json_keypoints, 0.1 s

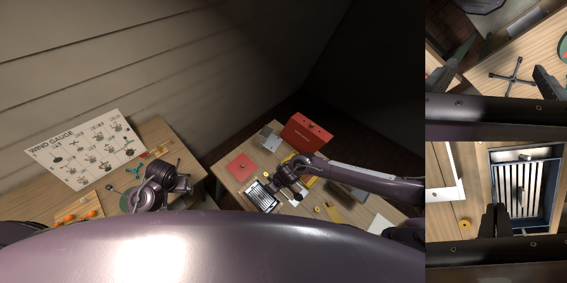R 324 -288 90, 0 0 -100, -64 77 0, 2. L 269 148 234, 0 0 -100, 0 100 0, 110. Base. Camera 123 -1 842, 54 1 -84, 1 -100 0
{"right": {"points": [324.7, -287.7, 210.4, 331.6, -296.6, 90.5, 317.3, -279.4, 90.4]}, "left": {"points": [269.7, 147.6, 353.8, 269.5, 212.7, 233.8, 269.4, 82.7, 233.7]}, "base": [0.0, 0.0, 0.000]}

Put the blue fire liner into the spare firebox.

{"right": {"points": [324.7, -287.6, 207.4, 330.9, -295.5, 87.4, 318.1, -280.1, 87.4]}, "left": {"points": [269.4, 147.9, 353.8, 269.2, 212.9, 233.8, 269.2, 82.9, 233.8]}, "base": [0.1, 0.0, 0.000]}
